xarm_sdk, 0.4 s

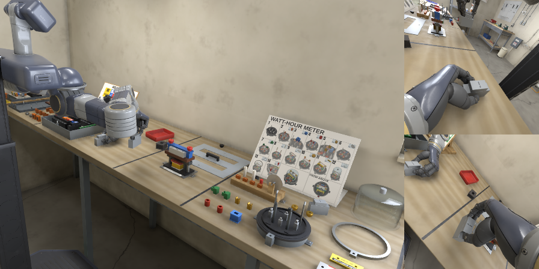R 378 -229 162, -1 -1 -100, 94 34 -1, 39, tips 15 17 124, 23 71 125, 6 70 125, -11 43 56, -22 42 51. L 419 88 24, -82 2 -58, 3 100 0, 21, tips 15 -26 125, 24 -62 126, 6 -63 125, -10 -43 56, -22 -42 51. Base. Camera -463 -1237 658, 75 56 -34, 62 -78 9
right.set_servo_cartesian([377.6, -228.9, 161.8, -179.5, 0.2, 110.2])
right.set_gripper_position(341)
right.move_thumb(15.2, 16.9, 124.4)
right.move_index(23.3, 70.6, 125.1)
right.move_middle(6.3, 70.3, 125.1)
right.move_ring(-10.6, 42.7, 56.1)
right.move_little(-22.2, 41.6, 51.3)
left.set_servo_cartesian([418.8, 87.8, 24.0, -179.8, -54.8, 178.1])
left.set_gripper_position(188)
left.move_thumb(15.0, -26.2, 124.5)
left.move_index(23.7, -61.9, 125.9)
left.move_middle(6.1, -62.9, 125.2)
left.move_ring(-10.4, -42.6, 56.2)
left.move_little(-22.0, -41.8, 50.7)
base.move(0.0, 0.0, 0.0)

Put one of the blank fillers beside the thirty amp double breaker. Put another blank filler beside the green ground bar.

right.set_servo_cartesian([377.5, -228.9, 162.0, -179.5, 0.2, 110.2])
right.set_gripper_position(213)
right.move_thumb(16.8, 38.8, 119.5)
right.move_index(22.4, 60.0, 123.0)
right.move_middle(6.4, 59.5, 121.4)
right.move_ring(-10.8, 43.0, 56.1)
right.move_little(-21.4, 40.7, 51.9)
left.set_servo_cartesian([418.7, 88.0, 23.6, -179.9, -54.7, 178.1])
left.set_gripper_position(345)
left.move_thumb(14.8, -15.7, 124.4)
left.move_index(23.7, -75.7, 125.8)
left.move_middle(6.1, -74.5, 125.1)
left.move_ring(-10.3, -41.9, 59.2)
left.move_little(-22.0, -40.8, 53.7)
